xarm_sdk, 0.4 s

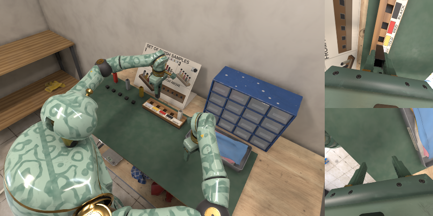R 505 -162 162, -1 0 -100, 100 0 -1, 66. L 590 274 157, 0 0 -100, -92 -38 0, 20. Base. Camera 137 -433 884, 40 57 -72, 85 -53 5
right.set_servo_cartesian([505.3, -161.9, 161.7, -179.7, 0.0, 89.8])
right.set_gripper_position(512)
left.set_servo_cartesian([590.1, 273.8, 157.2, -180.0, 0.2, -67.5])
left.set_gripper_position(157)
base.move(0.0, 0.0, 0.0)

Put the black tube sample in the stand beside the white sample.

right.set_servo_cartesian([505.3, -162.1, 161.6, -179.7, -0.1, 89.8])
left.set_servo_cartesian([615.4, 198.6, 139.5, -180.0, -0.3, -68.0])
left.set_gripper_position(110)
base.move(0.0, -0.1, 0.0)
